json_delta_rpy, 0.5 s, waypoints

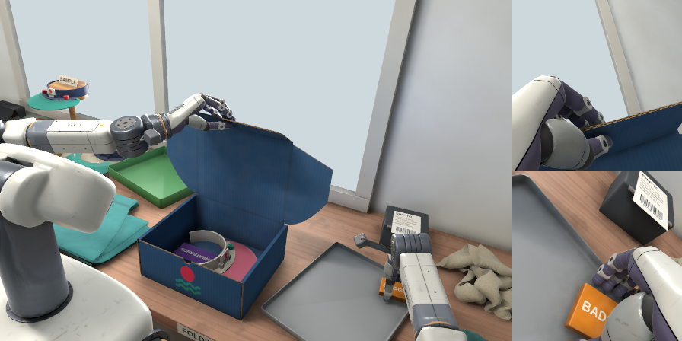R 652 -413 22, 0 0 -100, 100 6 0, 66, tips 15 6 125, 20 87 125, 4 87 125, -13 87 121, -27 89 109. L 583 20 380, 61 -68 -41, -51 7 -86, 0, tips 17 -42 124, 21 -56 125, 4 -54 126, -13 -54 121, -28 -51 110. Camera -184 -413 739, 80 37 -48, 45 -89 6

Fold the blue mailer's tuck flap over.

{"right": {"position": {"x": 0.1, "y": 0.1, "z": -0.1}, "grip": 0.57, "thumb": {"thumb_x": 0.0, "thumb_y": 5.0, "thumb_z": 0.0}, "index": {"index_x": 0.3, "index_y": -6.1, "index_z": 0.0}, "middle": {"middle_x": 0.0, "middle_y": -6.1, "middle_z": 0.0}, "ring": {"ring_x": 0.0, "ring_y": -6.1, "ring_z": 0.0}, "little": {"little_x": 0.0, "little_y": -3.0, "little_z": 0.0}}, "left": {"position": {"x": 0.6, "y": 0.2, "z": -0.6}, "rotation": {"roll": -0.3, "pitch": 0.1, "yaw": 0.0}, "thumb": {"thumb_x": 0.0, "thumb_y": 1.0, "thumb_z": 0.0}, "index": {"index_x": 0.3, "index_y": -1.2, "index_z": 0.1}, "middle": {"middle_x": -0.1, "middle_y": -1.0, "middle_z": 0.0}, "ring": {"ring_x": 0.0, "ring_y": -1.0, "ring_z": 0.1}, "little": {"little_x": -0.1, "little_y": -1.2, "little_z": 0.1}}}
